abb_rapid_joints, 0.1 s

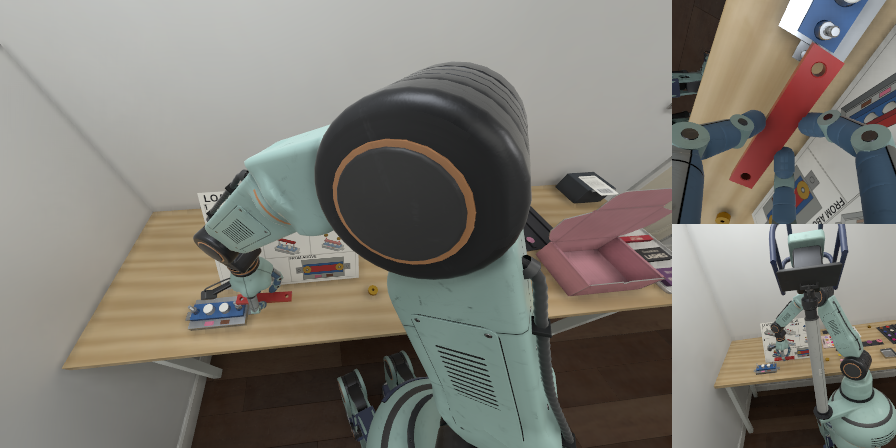R joints -40 18 110 -10 44 62, 332 284 101, 0 -1 -100, 97 -26 1, 29, tips 0 -25 147, 18 11 146, -18 11 146. Torso joints 194. Base. Camera 50 185 659, 61 -21 -77, -33 -95 0
MoveAbsJ [-39.7,18.3,110.0,-10.3,44.1,61.7], vmax, fine, tool0;
g_MoveTo 28.8;
Set_thumb [0.0,-25.0,146.6];
Set_index [18.2,11.2,146.0];
Set_middle [-18.0,10.7,145.8];
Set_torso [194.3];
Set_base [0.0,0.0,0.0];

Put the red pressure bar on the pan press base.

MoveAbsJ [-43.1,23.7,100.9,-9.6,47.8,63.7], vmax, fine, tool0;
g_MoveTo 13.9;
Set_thumb [0.0,-18.7,144.5];
Set_index [18.1,7.1,145.3];
Set_middle [-17.7,6.1,144.7];
Set_base [-0.2,0.1,0.0];
